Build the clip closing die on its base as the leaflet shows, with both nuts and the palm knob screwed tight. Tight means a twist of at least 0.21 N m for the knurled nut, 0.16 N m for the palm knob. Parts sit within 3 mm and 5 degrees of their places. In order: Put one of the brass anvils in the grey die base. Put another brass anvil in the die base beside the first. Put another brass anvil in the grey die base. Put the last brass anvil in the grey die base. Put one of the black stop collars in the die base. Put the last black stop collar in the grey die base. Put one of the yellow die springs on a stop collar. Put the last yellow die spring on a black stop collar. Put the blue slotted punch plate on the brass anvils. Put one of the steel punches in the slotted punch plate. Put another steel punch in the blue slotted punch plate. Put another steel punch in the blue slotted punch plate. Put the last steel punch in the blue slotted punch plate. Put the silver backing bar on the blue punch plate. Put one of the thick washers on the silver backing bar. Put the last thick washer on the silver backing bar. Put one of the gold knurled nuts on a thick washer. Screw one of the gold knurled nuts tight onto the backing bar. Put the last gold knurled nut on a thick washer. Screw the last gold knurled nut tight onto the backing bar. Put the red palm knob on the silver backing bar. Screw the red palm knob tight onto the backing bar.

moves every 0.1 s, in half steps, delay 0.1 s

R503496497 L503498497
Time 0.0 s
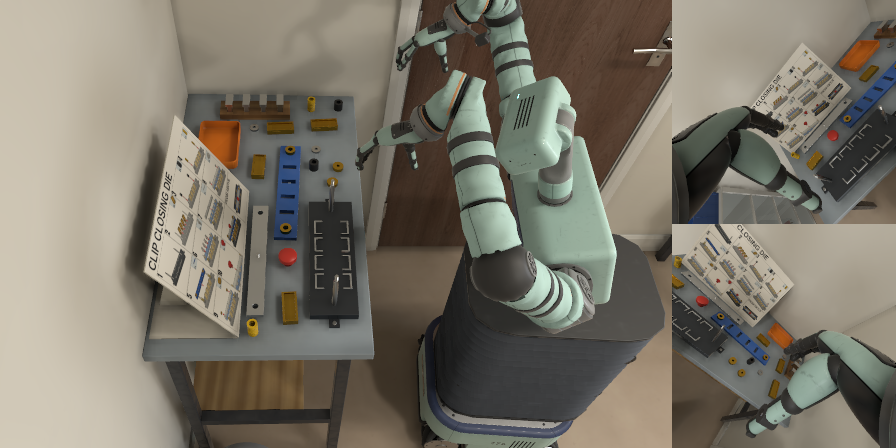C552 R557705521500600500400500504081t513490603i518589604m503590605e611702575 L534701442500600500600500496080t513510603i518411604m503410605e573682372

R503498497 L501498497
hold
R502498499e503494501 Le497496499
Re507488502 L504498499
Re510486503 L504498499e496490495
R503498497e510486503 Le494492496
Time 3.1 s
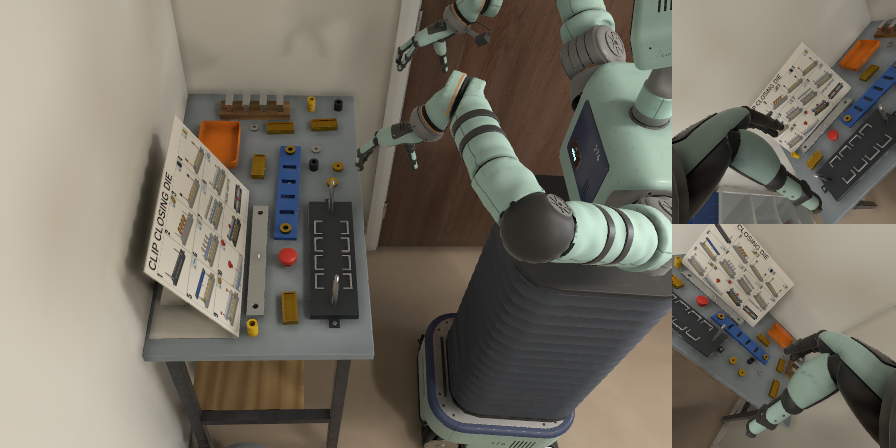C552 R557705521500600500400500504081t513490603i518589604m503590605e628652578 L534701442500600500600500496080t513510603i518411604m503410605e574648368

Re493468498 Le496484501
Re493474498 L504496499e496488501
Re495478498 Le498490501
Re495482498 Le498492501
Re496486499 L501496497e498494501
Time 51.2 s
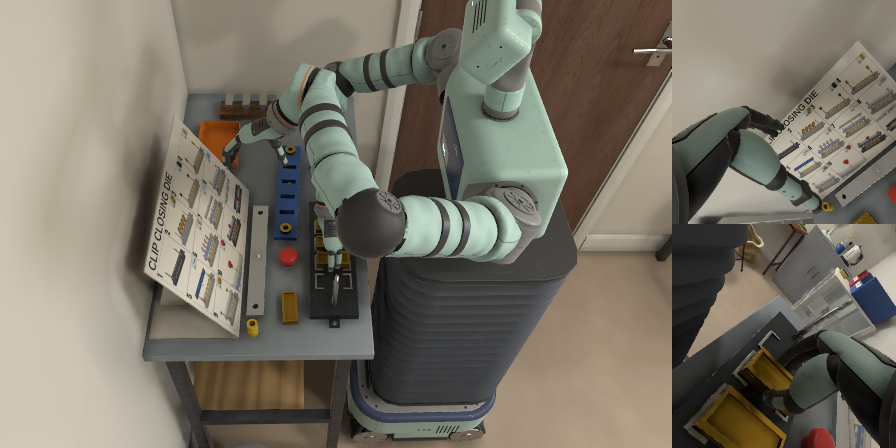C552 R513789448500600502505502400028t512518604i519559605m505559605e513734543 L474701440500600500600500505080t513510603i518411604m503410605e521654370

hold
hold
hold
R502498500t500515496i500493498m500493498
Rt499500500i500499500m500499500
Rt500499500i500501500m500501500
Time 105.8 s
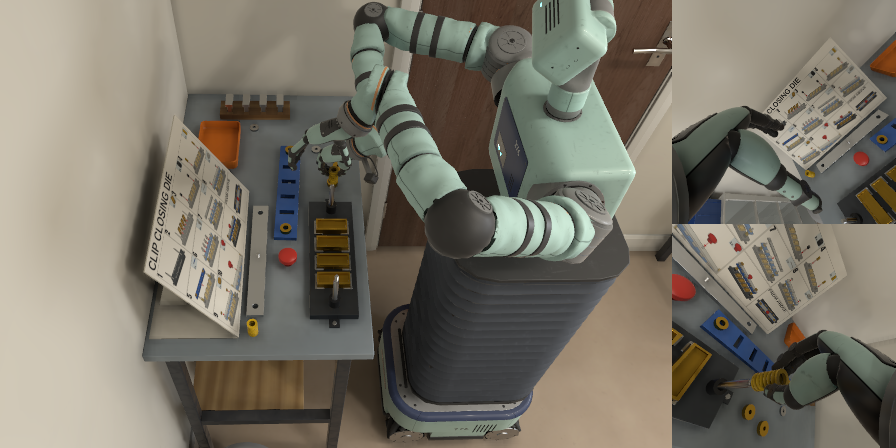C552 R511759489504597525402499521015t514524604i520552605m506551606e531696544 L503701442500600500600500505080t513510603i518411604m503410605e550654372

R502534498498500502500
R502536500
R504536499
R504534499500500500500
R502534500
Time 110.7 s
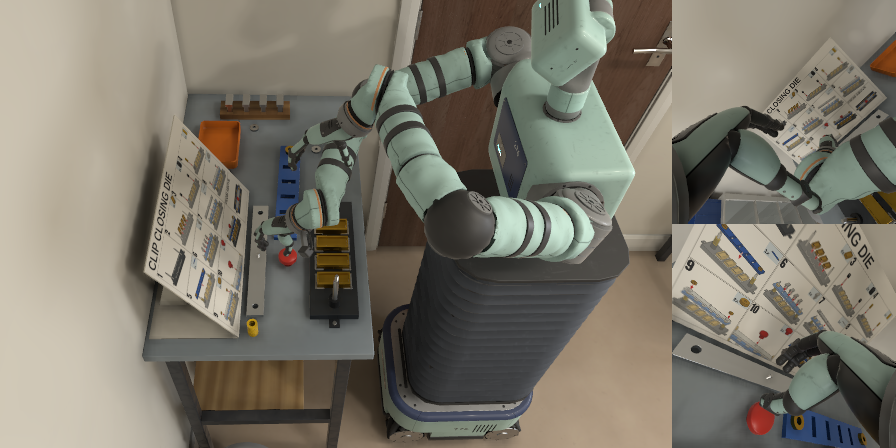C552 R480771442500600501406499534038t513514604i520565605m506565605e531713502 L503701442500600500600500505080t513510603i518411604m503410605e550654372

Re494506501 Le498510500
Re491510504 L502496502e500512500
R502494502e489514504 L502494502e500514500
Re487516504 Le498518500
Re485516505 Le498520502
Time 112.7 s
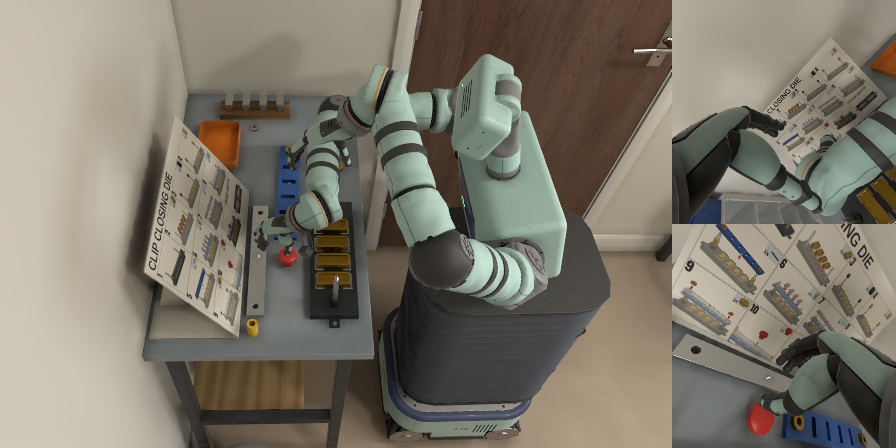C552 R480771442499600500406499534038t513514604i520565605m506565605e512731508 L503700442500600500600500505080t513510603i518411604m503410605e549678374

R504498501e491510498 L504500501e493518505
R502500502e493510497 L502500502e492514503
Le494510503
hold
hold
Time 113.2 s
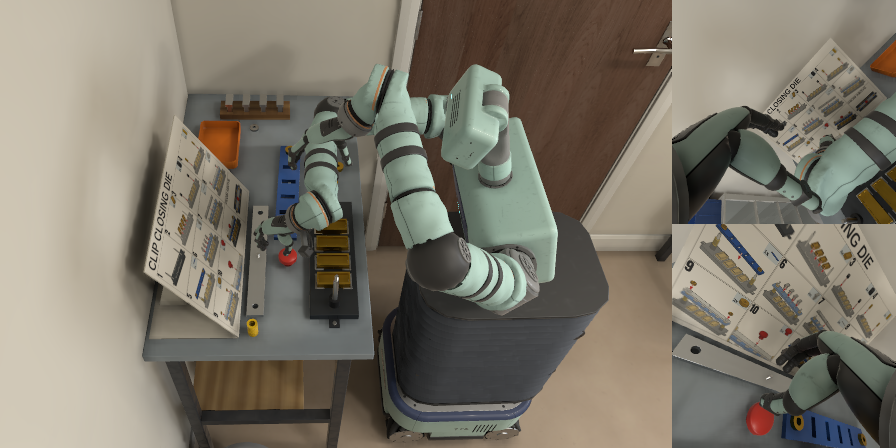C552 R480771442499600501406499533038t513514604i520565605m506565605e511732508 L503701442500600500600500505080t513510603i518411604m503410605e549680375

hold
hold
hold
R493498485496502501500
R484496468492504503500
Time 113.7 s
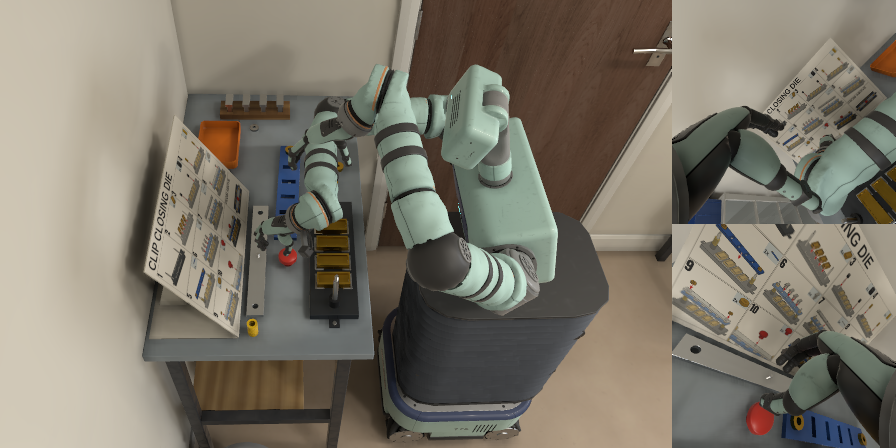C552 R479771440499600499406499534038t513514604i520565605m506565605e511732507 L503701442500600500600500505080t513510603i518411604m503410605e549680375

R477496451489506504500
R472494438485508507500
R475498431483510507500
R481506428481510510500
R486518425481510510500
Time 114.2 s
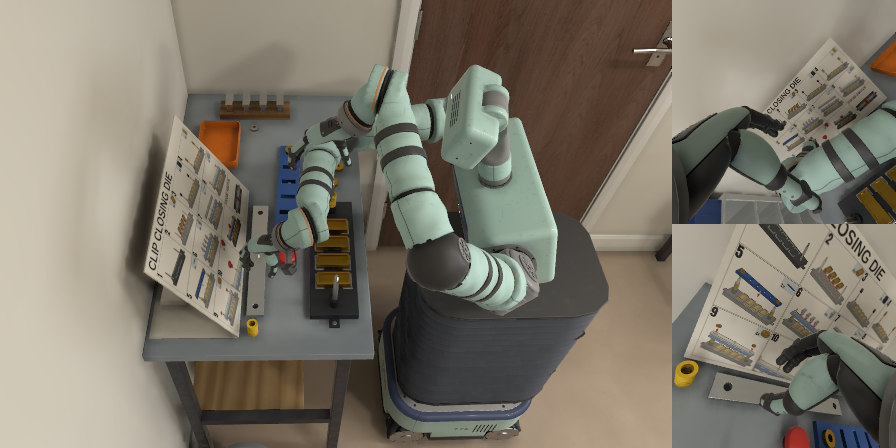C552 R472771423494599487409500542038t513514604i520565605m506565605e515736492 L503701442500600500600500505080t513510603i518411604m503410605e549680375

R493528426483508509500
R498536433487506508500
R500538445491504506500 L502498502
R500528465492502503500
R502510487496500503500
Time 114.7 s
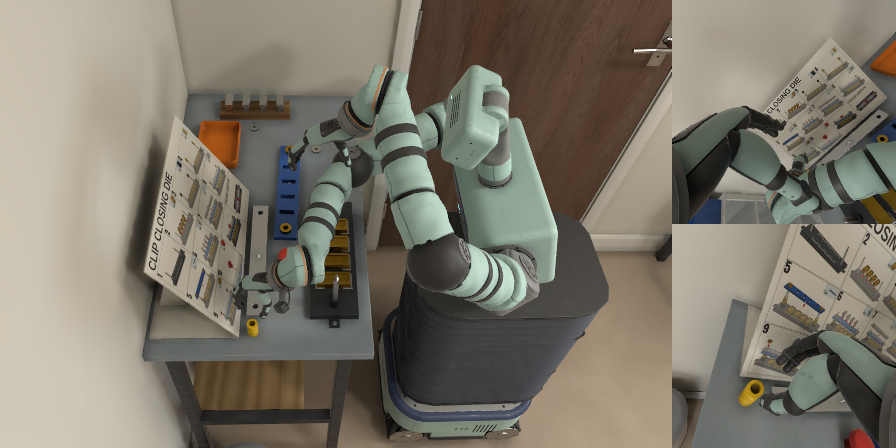C552 R470781406489597478412501547038t513514604i520565605m506565605e523741476 L503701441500600500600500505080t513510603i518411604m503410605e549680375

R502500500
hold
hold
hold
hold
hold
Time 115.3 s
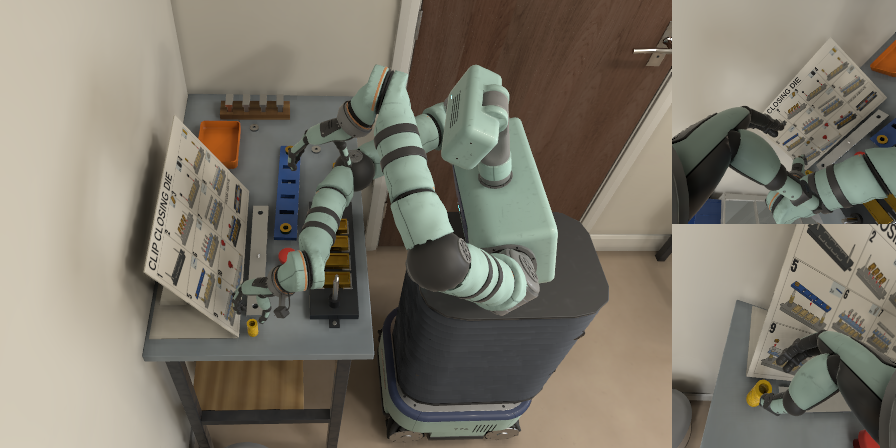C552 R470781406488597477412500547038t513514604i520565605m506565605e523741475 L503701441500600500600500505080t513510603i518411604m503410605e549680375

R503496506
hold
hold
hold
R509496515492500503500e483498528
R515494528487500506500
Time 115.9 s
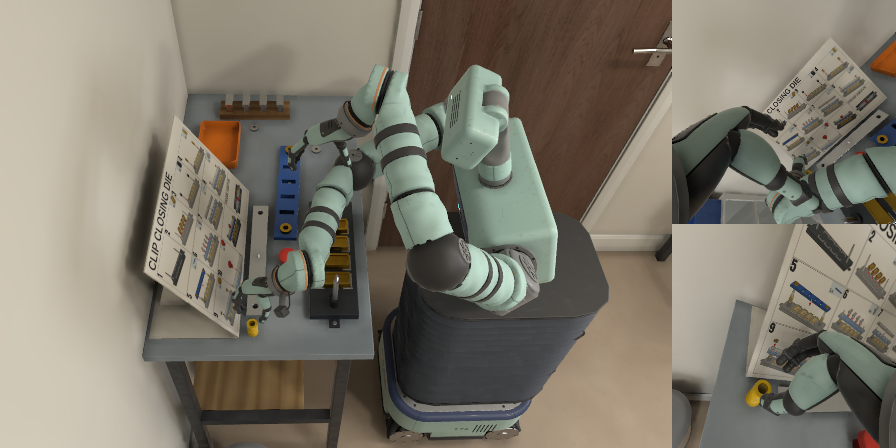C552 R470781406488596477412500547038t513514604i520565605m506565605e521740478 L503701441500600500600500505080t513510603i518411604m503410605e549680375

R519494539485500509500
R520494541483500509500
R515496528485500507500
R508498509491500504500
R500502490
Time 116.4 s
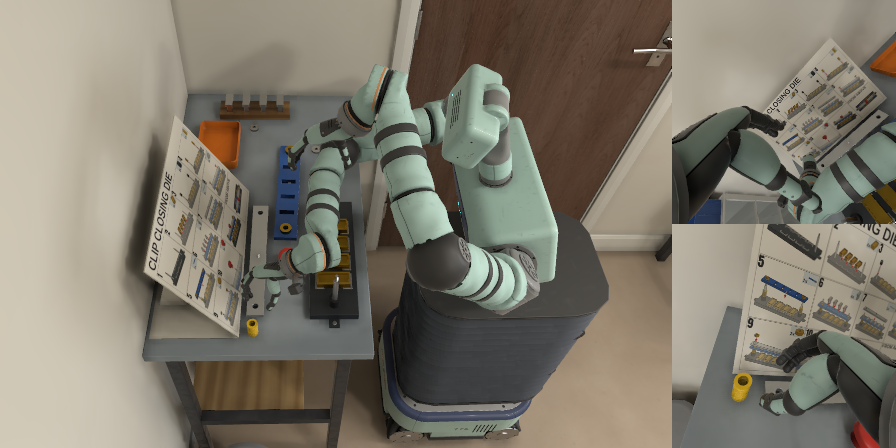C552 R474780414480591463412500547038t513514604i520565605m506565605e515743493 L503701442500600500600500505080t513510603i518411604m503410605e549680375

R494504477
R491502473
R493502475
R494504479
R493504483
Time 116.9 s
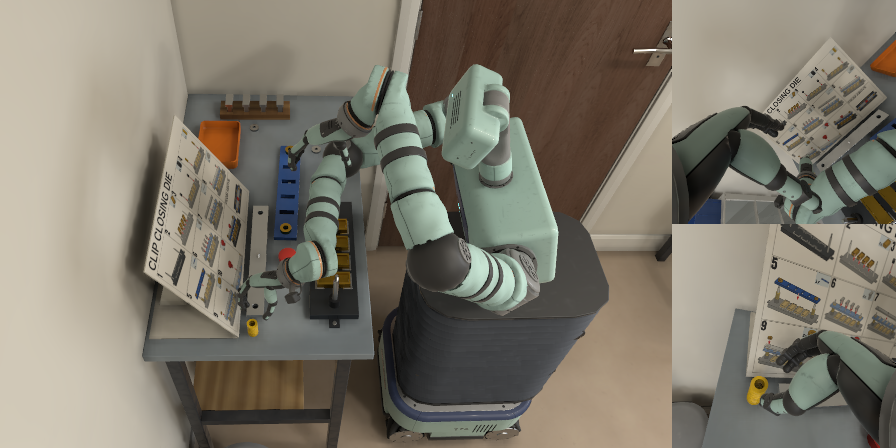C552 R471782407480591463412500547038t513514604i520565605m506565605e518743485 L503701441500600500600500505080t513510603i518411604m503410605e549680375

R496502491498500502500
hold
hold
hold
R502514502
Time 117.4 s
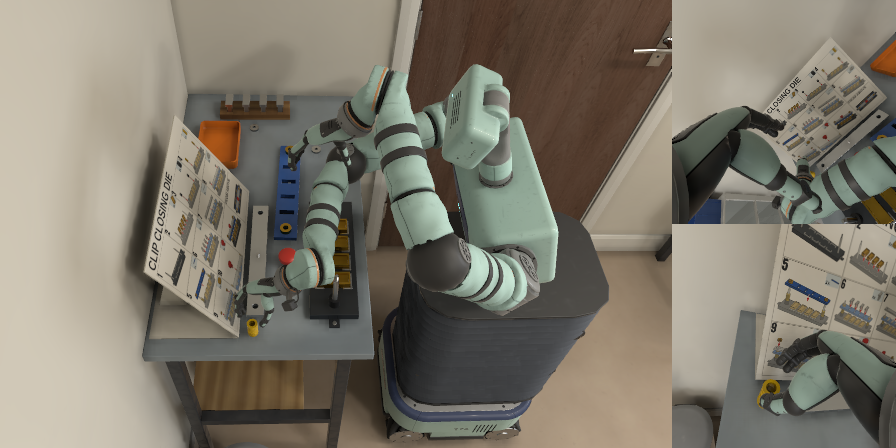C552 R470783405480590463412500547038t513514604i520565605m506565605e519744483 L503701442500600500600500505080t513510603i518411604m503410605e549680375

R500530502500500498500
R500532502
R502524502
R502512502
hold
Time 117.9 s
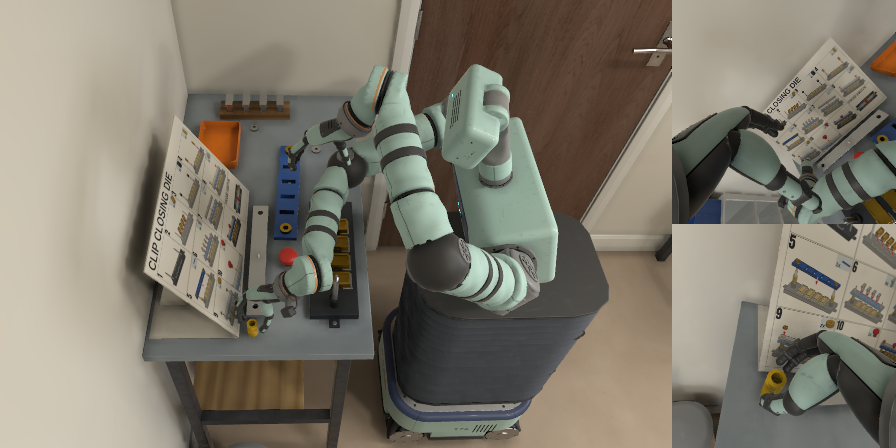C552 R470790405481591463412501547038t513514604i520565605m506565605e519748483 L503701441500600500600500505080t513510603i518411604m503410605e549680375

hold
Rt500503500i500498500m500498500
Rt500505500i500495500m500496500
Rt500505500m500496500
Rt500504500i500495500m500496500
Rt500504500i500495500m500496500
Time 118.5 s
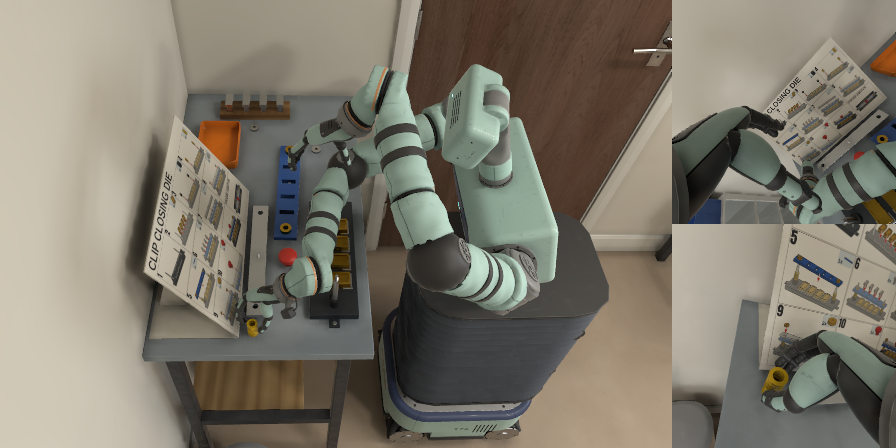C552 R470790405481591462412500547029t513519604i520560605m506560605e519748483 L503701441500600500600500505080t513510603i518411604m503410605e549680375

Rt500504500i500495500m500496500
Rt500504500i500495500m500496500
Rt500504500i500495500m500496500
Rt500504500i500495500m500496500
Rt500499500i501500500m500496500
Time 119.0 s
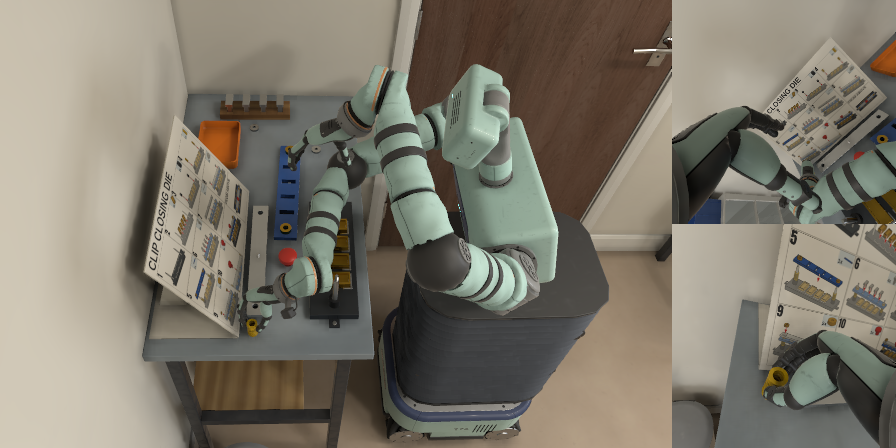C552 R470790405481591462412500547018t513523605i520553606m506554605e519748483 L503701441500600500600500505080t513510603i518411604m503410605e549680375

Rt500503499i500498499m500499500
Rt501510498i499495499m500497499
Rt501516496i499493498m499495498
Rt501512497i499495499m499496498
Rt500512497i499493498m500494498
hold
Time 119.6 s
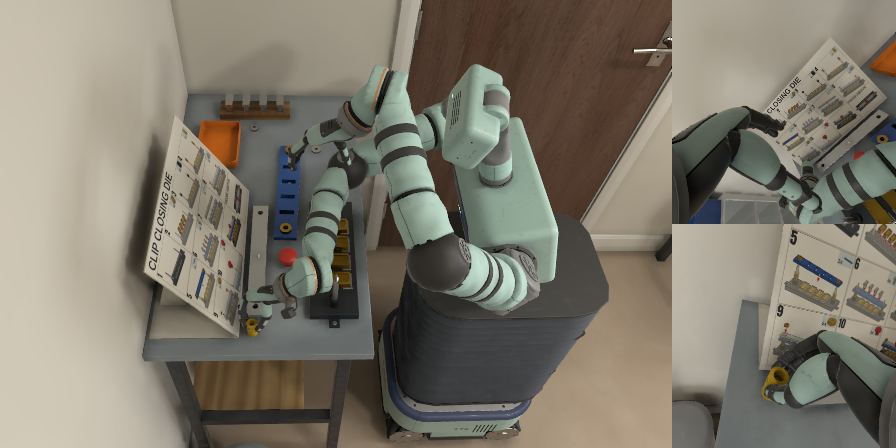C552 R470790405481591462412500547016t513525604i520552605m505554605e519748483 L503701441500600500600500505080t513510603i518411604m503410605e549680375

Rm500494498
Rt501513496
hold
R503494504t501514496
R503480504m500493497
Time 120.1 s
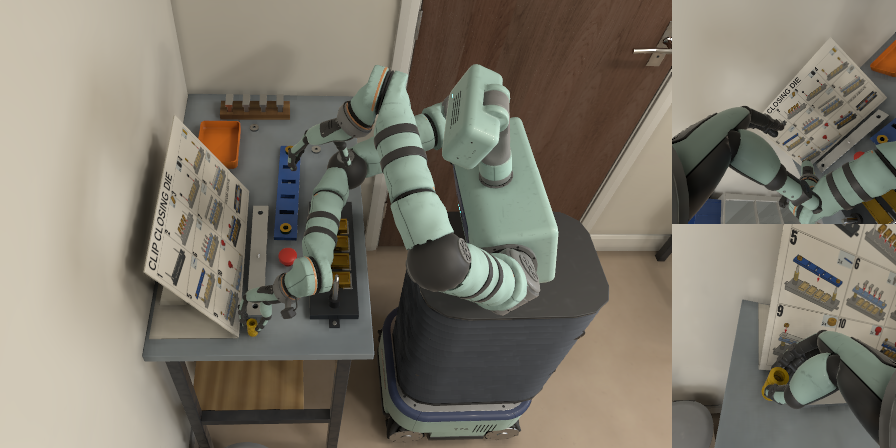C552 R470790405481591463412500547015t513525604i520552605m505554605e519748483 L503701441500600500600500505080t513510603i518411604m503410605e549680375

R505462503500498500500i498493498
R509442506500496500500
R514428512500494500500t501515495e487464519
R526424522500492500500t501516495i499492497e481462532
R538430530500490500500m499492497e479468542
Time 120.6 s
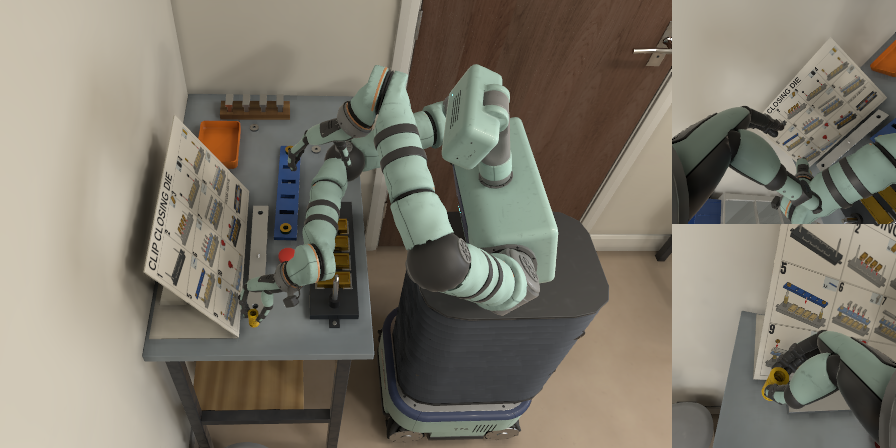C552 R472777407482591462410500544015t513525604i520552605m506553605e516740488 L503701441500600500600500505080t513510603i518411604m503410605e549680375

R552438537500488500500
R564448541500484500500
R575464543500480500500
R583476544500476498500
R585480543502474498500
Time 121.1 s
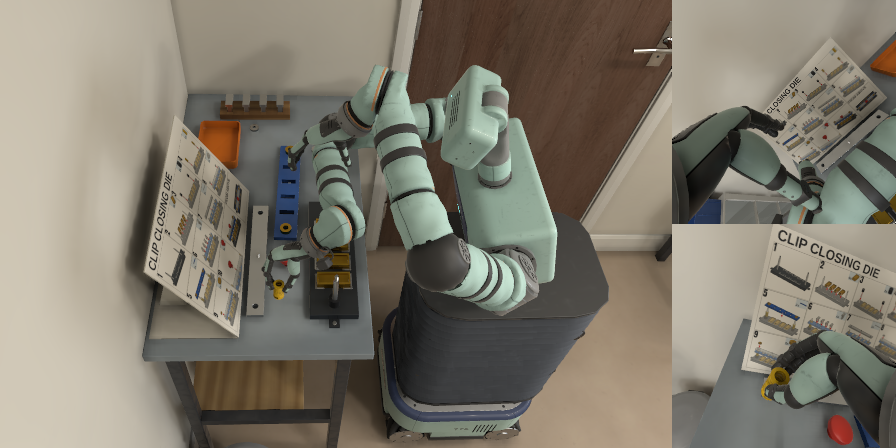C552 R489764417487590459404499529015t513525604i520551605m505553605e511734503 L503701442500600500600500505080t513510603i518411604m503410605e549680375

R581480540502474498500
R574472535502474498500
R564466527502474498500
R553468511502478498500
R542474494502482498500
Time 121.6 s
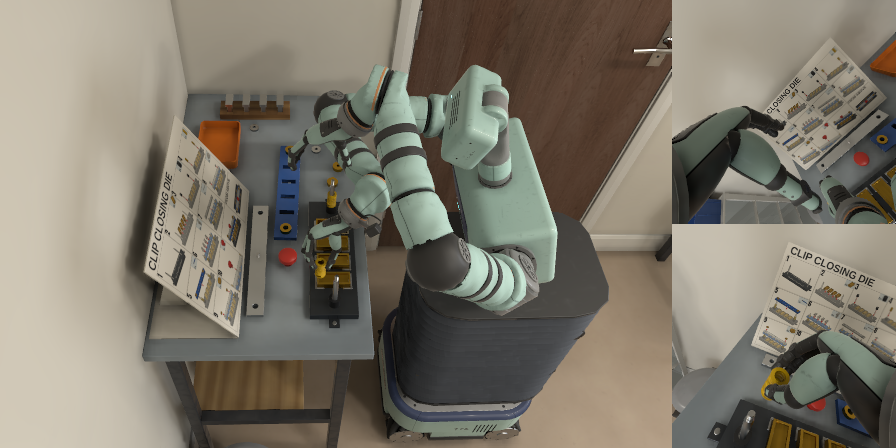C552 R508757425497590457400500506015t513525604i520551605m505553605e511729512 L503701442500600500600500505080t513510603i518411604m503410605e549680375

R529484482502484498500
R520492478500488500500
R512496486500494500500
hold
hold
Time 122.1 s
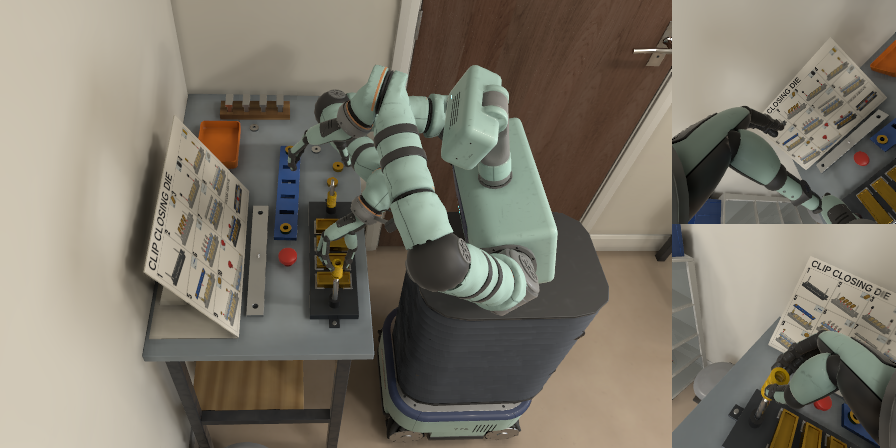C552 R514755421502591458400500495015t513525604i520551605m505553605e511729509 L503701441500600500600500505080t513510603i518411604m503410605e549680375

hold
R504502501506500501500
R504508501513500502500
R502516500511500502500e500510490
R502522500
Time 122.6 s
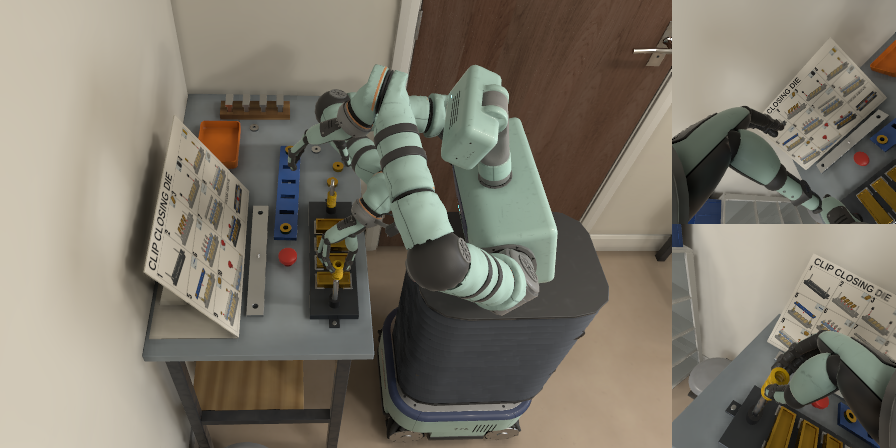C552 R514758422502593464400500495015t513525604i520551605m505553605e511728508 L503701442500600500600500505080t513510603i518411604m503410605e549680375

R502530502
R503534504
R502536502
R502536502
R502538502
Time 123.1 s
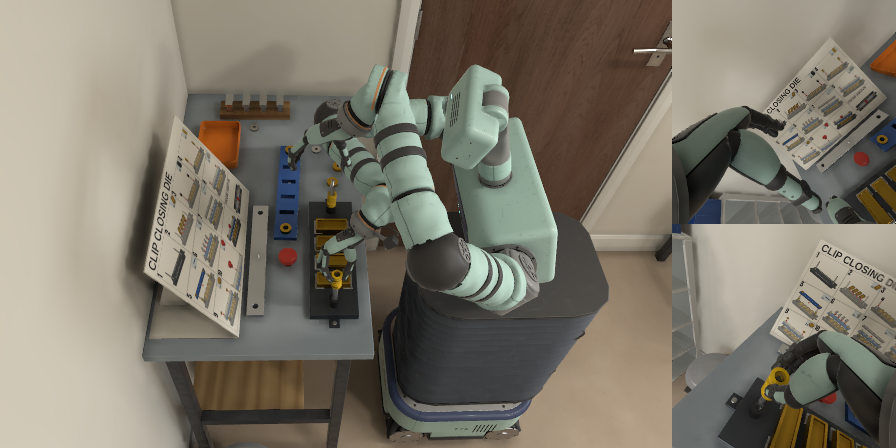C552 R514768422502593464400500495015t513525604i520551605m505553605e511735508 L503701442500600500600500505080t513510603i518411604m503410605e549680375

R502536502
R502536502
R502534502t500516495i499493498e503542504
R502528502e503536504
R502520502
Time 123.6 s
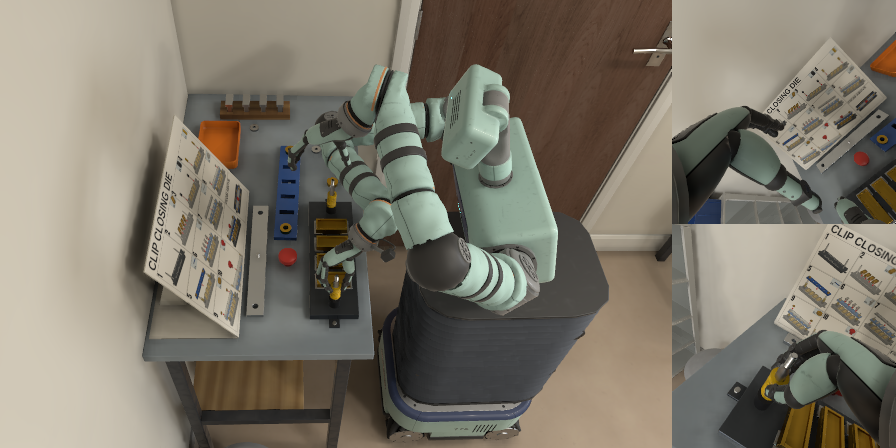C552 R514778422502593464400500495015t512525604i520551605m505553605e511744508 L503701442500600500600500505080t513510603i518411604m503410605e549680375

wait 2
R502498500
hold
Rt500512496i499495498m500494497
Rt500504499i500498499m500498499
Rt500499500i500501500m500501500
Rt500499500i500502500m500501500
Rt500498500i500502500m500502500
R502498502t500498500i500503500m500502500
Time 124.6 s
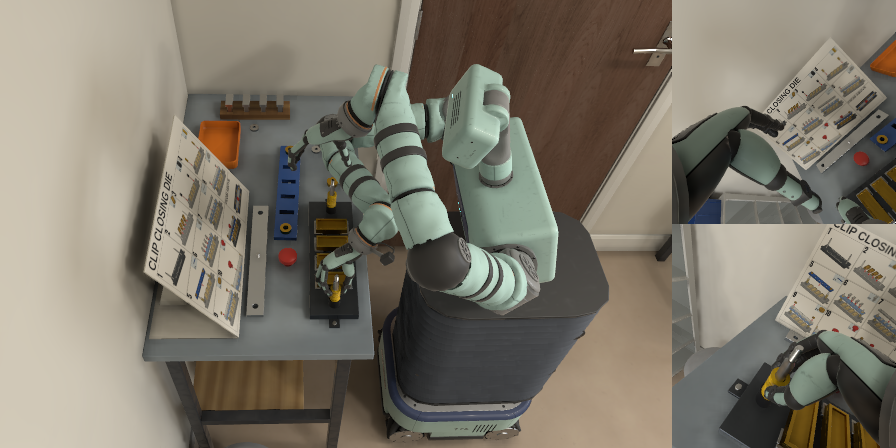C552 R514779422502593464400500495019t512523605i521553605m505555605e511745508 L503701442500600500600500505080t513510603i518411604m503410605e549680375

Rt500495500i500507500m500506500
Rt500493500i500509500m500507500
Ri499507500
Rt501497500
hold
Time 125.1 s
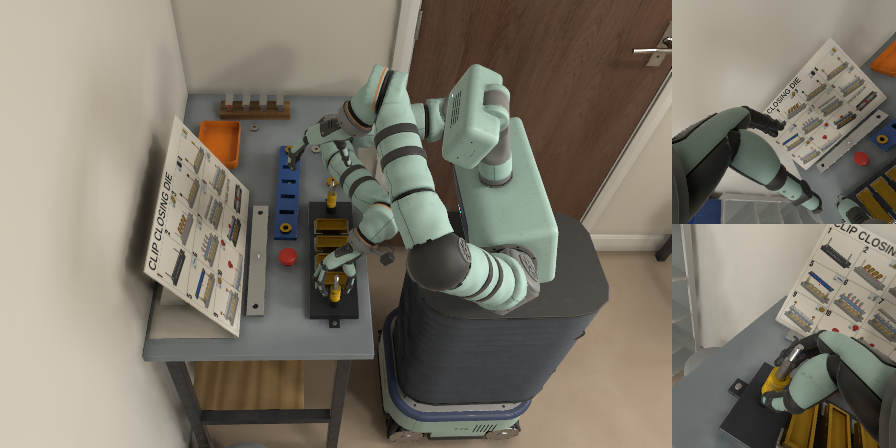C552 R514779422502593464400500495034t513516605i520563605m505563605e511745508 L503701442500600500600500505080t513510603i518411604m503410605e549680375

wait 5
R502498500
hold
R502496500
hold
hold
R501482508
R503468514
R503464514
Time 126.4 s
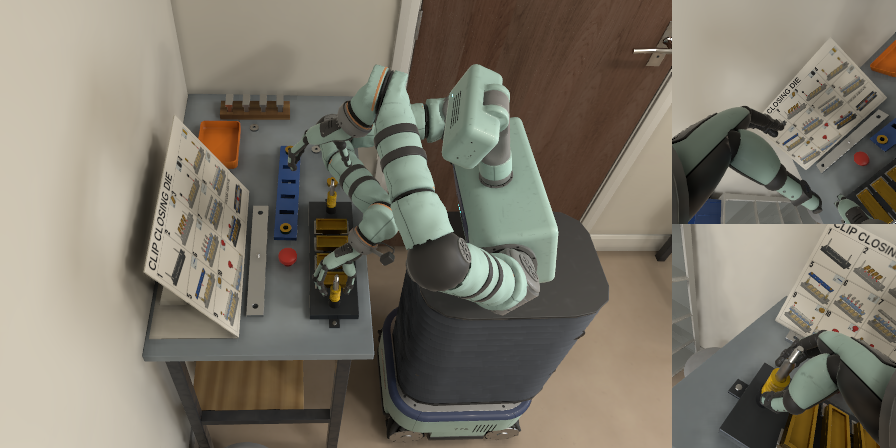C552 R514777422501593464400500495034t513516605i520563605m505563605e511743509 L503701442500600500600500505080t513510603i518411604m503410605e549680375

R502470512
R501482508
hold
R502496502
hold
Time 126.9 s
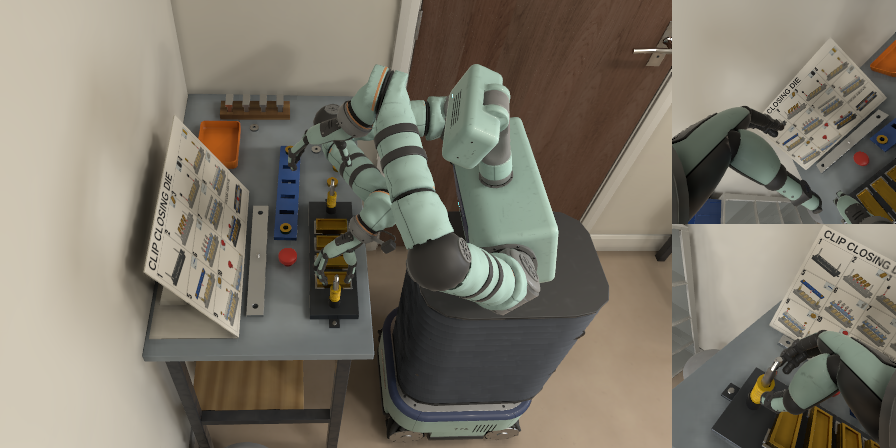C552 R514772424502593464400500495034t513516605i520563605m505563605e510740510 L503701442500600500600500505080t513510603i518411604m503410605e549680375

Ri500501500
Rt500497500i500504501m500497499
Rt500489501i498513502m499486490
Rt500480500i496520500m499475473
Rt500478499i495520498m500479465
Rt500484498i495513497m501489471
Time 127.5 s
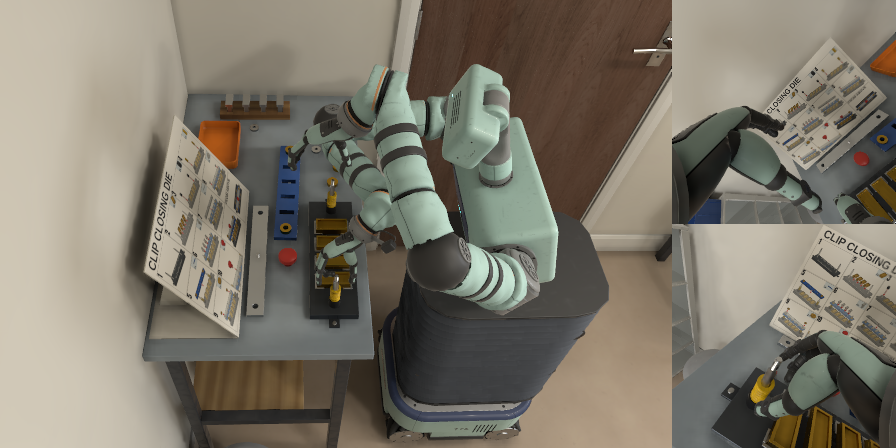C552 R514772424502593464400500495051t513498605i516583606m504539579e510739510 L503701442500600500600500505080t513510603i518411604m503410605e549680375

Rm501498487
Rm501499495
Rm500500497
R501496504t500502501i499498501m500500497
R495498515t500504501i499496501
R489502530502500500500t500505501i500495501
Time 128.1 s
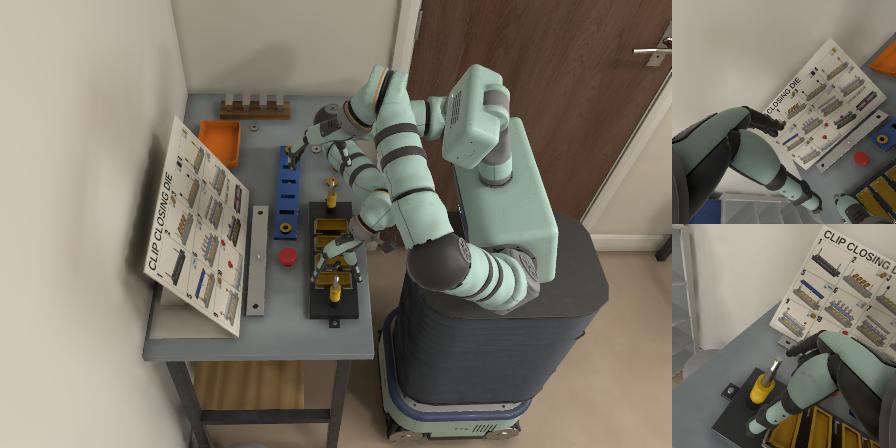C552 R514772425501593464400500495059t513491604i513587604m505537563e510740512 L503701442500600500600500505080t513510603i518411604m503410605e549680375

R483506552510500500500t500505501i500496501
R474508568518500501500
R470508579523502502500t500501500i500503499
R469510585525502502500t500503501i500499500m500500499e505494562
R469510587527502501500t500499500i500504499e508498564
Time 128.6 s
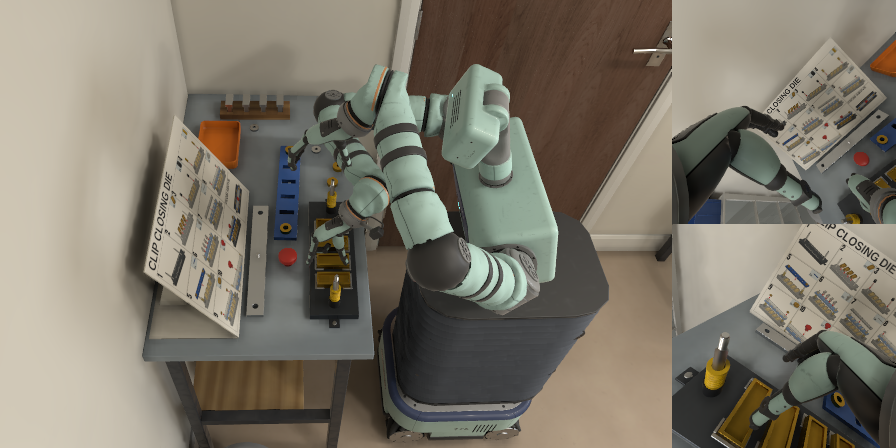C552 R507775442500597477400499496049t513496605i513579607m505537563e511738527 L503701442500600500600500505080t513510603i518411604m503410605e549680375

R469510587527502501500t500501500i500503499e510498563
R467510587525502502500t500506501i500497500m500500498
R467510587524500500500t500514502i500489501m500500497
R467512587524500500500t500498499i500505498m500500501
R467514587525502502500t500499500i500506499m500500501
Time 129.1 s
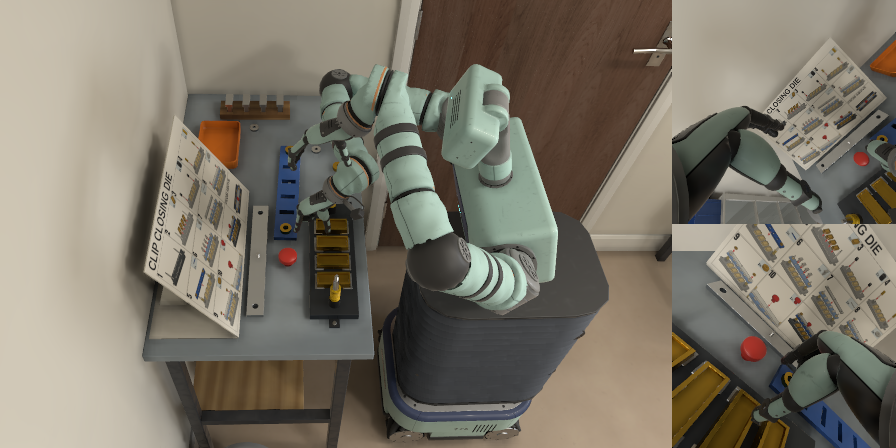C552 R497779467500600499400500496035t513505607i513569608m505537560e515737544 L503701442500600500600500505080t513510603i518411604m503410605e549680375

R467514587525502502500t500504500i500501500m500500499
R467516585525502502500t500513501i500492501m500500497e523512549
R469518585527502501500e522516545
R471518585527502501500i500495500m500500497
R474516578525502502500t500485498i500514497m500500504
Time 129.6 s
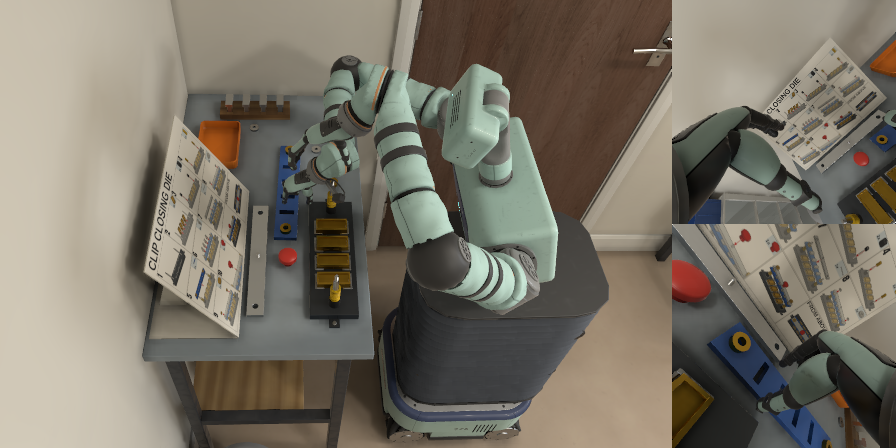C552 R488784492499597523400500498027t513512607i513567608m505537558e522739558 L503701442500600500600500505080t513510603i518411604m503410605e549680375

R478516567520500500500t500490499i500512499m500500504
R485514552t500487498i500513498m500500504
R492510534t500497499i500502499
R499504516t500505500i500493500m500500498
Rt500497499i500502499m500500501
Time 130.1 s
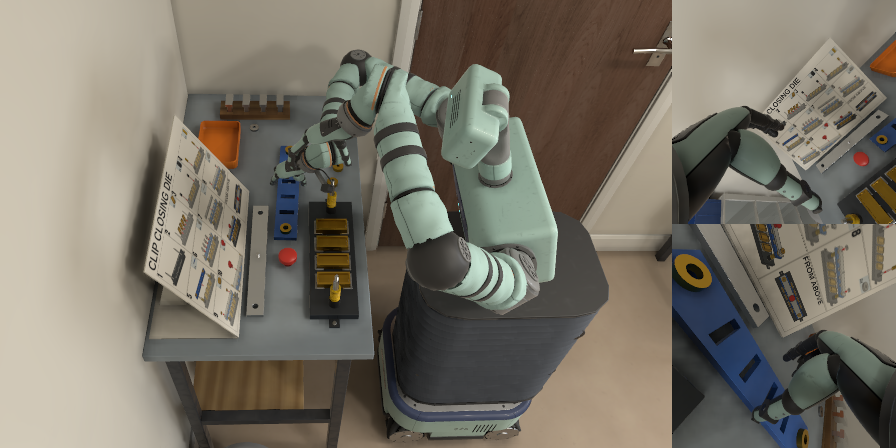C552 R483789507499594533400500498045t513500605i513579606m505536562e527741565 L503701442500600500600500505080t513510603i518411604m503410605e549680375

Rm500500501
hold
R502496498
hold
R502496498
hold
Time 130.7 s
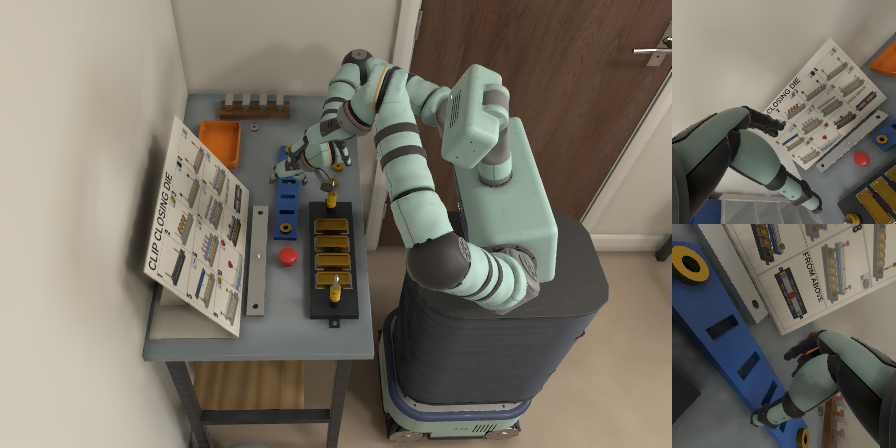C552 R483789507499594533400500498049t513497604i513582605m505536563e527741565 L503701442500600500600500505080t513510603i518411604m503410605e549680375

R502496498
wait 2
R504512499502502500500
R504528497
R504532497
R504526499
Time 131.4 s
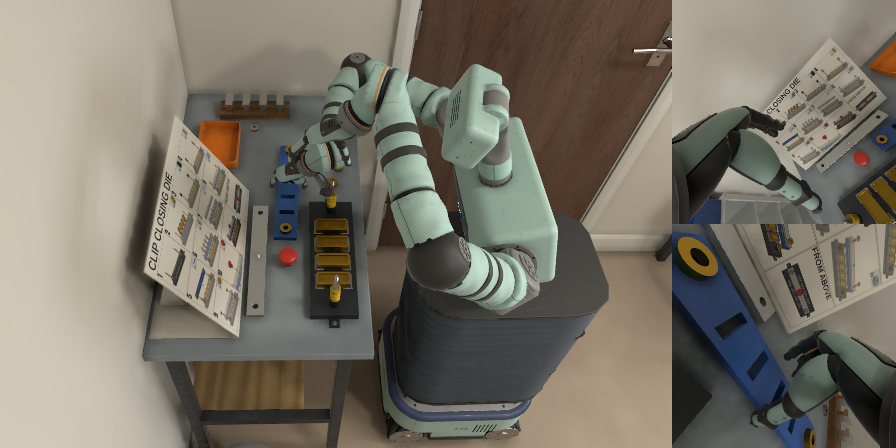C552 R483794507500594534400500499049t513497604i513582605m505536563e526744564 L503701442500600500600500505080t513510603i518411604m503410605e549680375

R504512499502500502500
R502502500
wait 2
Rt500504500i500497500
Rt500506500i500495500
Rt500506500i500495500
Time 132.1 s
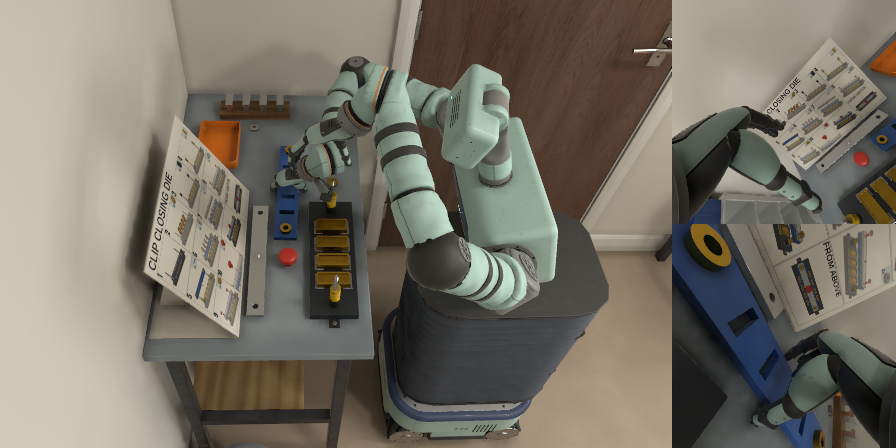C552 R483796507499594535400500499046t512500604i513579605m505536563e526745564 L503701442500600500600500505080t513510603i518411604m503410605e549680375

Rt501506500i500495500
Rt501506500i500495500
Ri500494500
Rt500505500i500494500
Rt500505500i500494500
Ri500499500
Rt501507500i501491500m500500499
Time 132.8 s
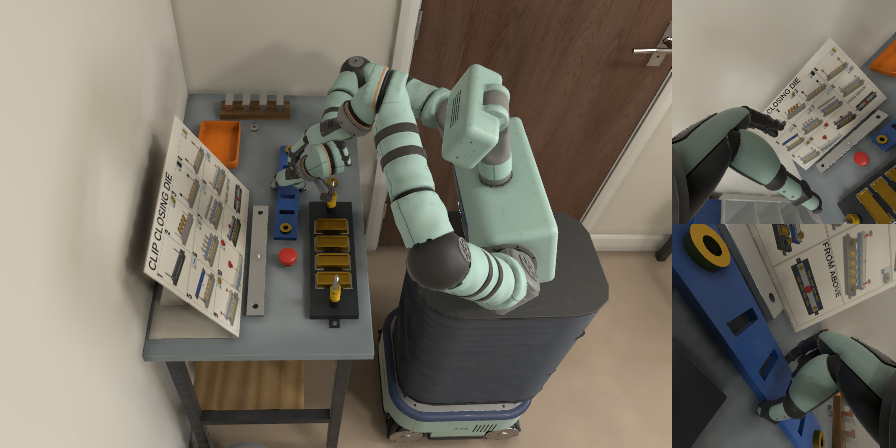C552 R483796507499594535400500499034t512508604i512571605m505536562e526745564 L503701442500600500600500505080t513510603i518411604m503410605e549680375

Rt502523498i502476497m500500498
Rt503537492i504462490m500500497
Rt504540489i505460487m500500497
Rt504541487i506459486m500500497
Rt505542487m500500497
hold
Rt504541487m500500497
R502496498
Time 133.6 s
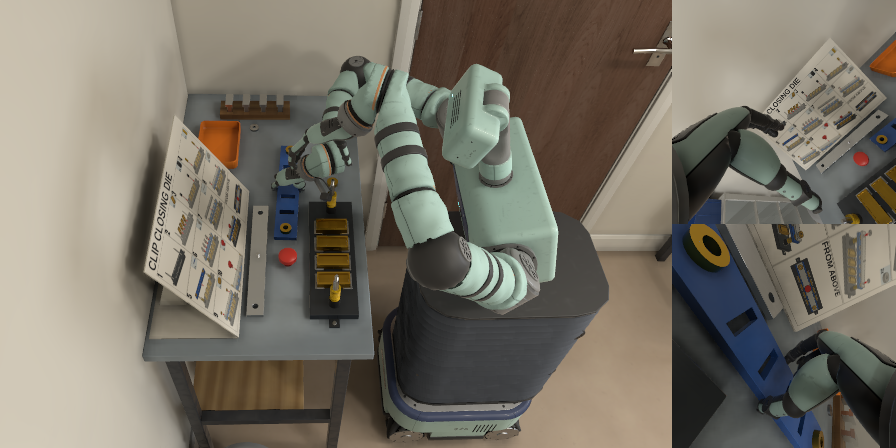C552 R483796507499594535400500499032t512509605i513570605m505537557e526745564 L503701442500600500600500505080t513510603i518411604m503410605e549680375

R502480498
R503460495m500500498
R506436487
R512418475
R518416464500500500500m500501499
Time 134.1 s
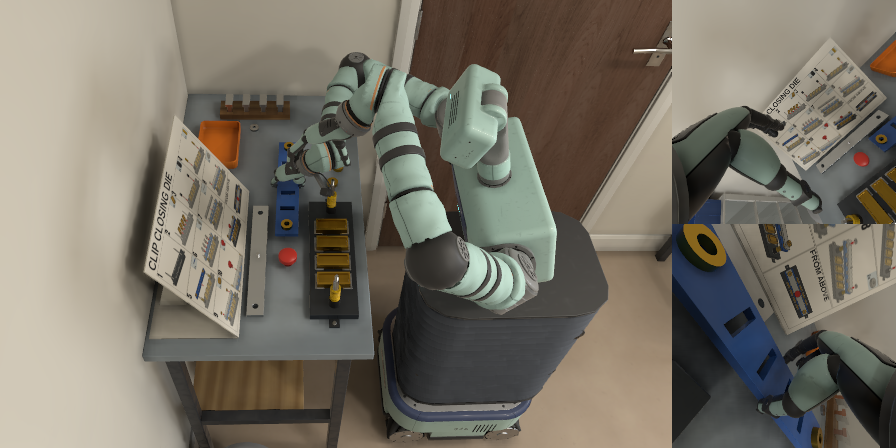C552 R484787505500594535400500499032t513509605i515570606m505537554e524738562 L503701442500600500600500505080t513510603i518411604m503410605e549680375

R520420456
R524426451
R529430446
R535434445
R540438444
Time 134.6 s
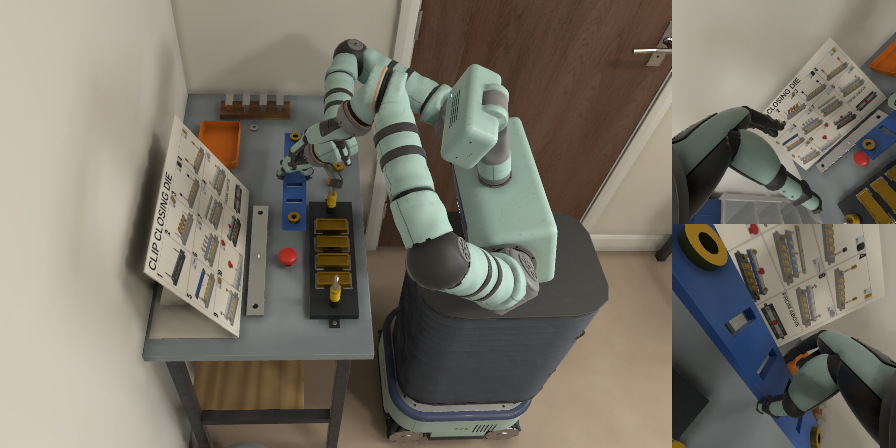C552 R490768493499594535400500499033t513509605i515570606m505538553e520721551 L503701442500600500600500505080t513510603i518411604m503410605e549680375

R548444442502498500500
R552452440
R554464437e496452434
R555476433500498500500
R552486429
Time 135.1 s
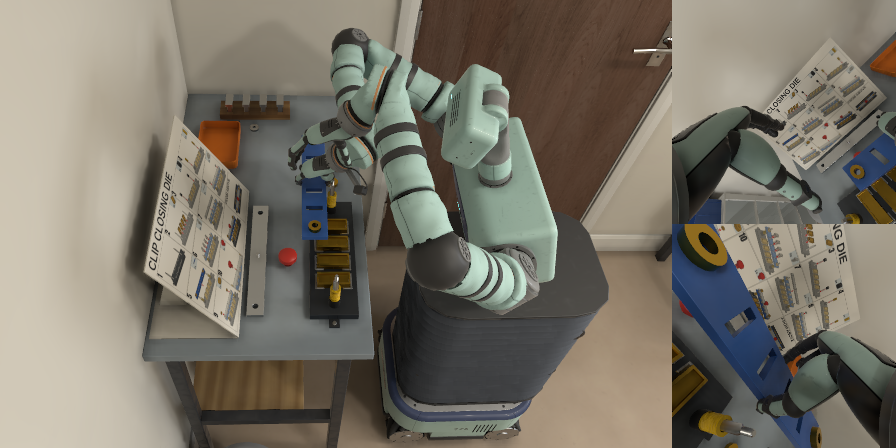C552 R503757477499593536400500498033t513509605i515570606m505538553e519704533 L503701442500600500600500505080t513510603i518411604m503410605e549680375

R548494428
R538502428t505541487e505476418
R528508432e502492424
R515512446498498500500e498508443
R504514465
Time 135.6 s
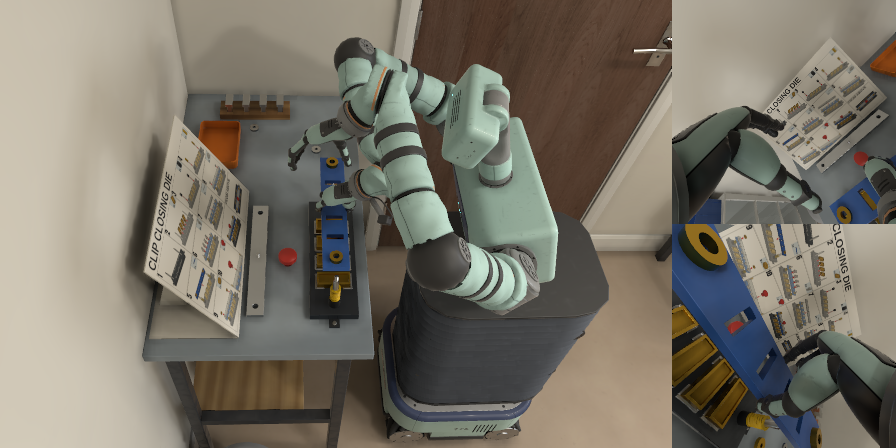C552 R513759458499593536400500497033t515508605i515570606m505538553e521699512 L503701442500600500600500505080t513510603i518411604m503410605e549680375

R501508484
hold
hold
hold
hold
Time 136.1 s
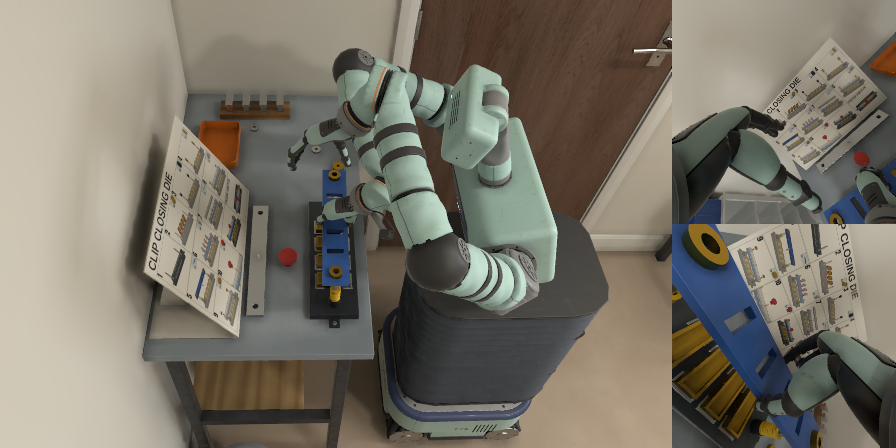C552 R513761454498593536400500497033t515508605i515570605m505538553e520700509 L503701442500600500600500505080t513510603i518411604m503410605e549680375

hold
R502494502
R503494504
hold
hold
hold
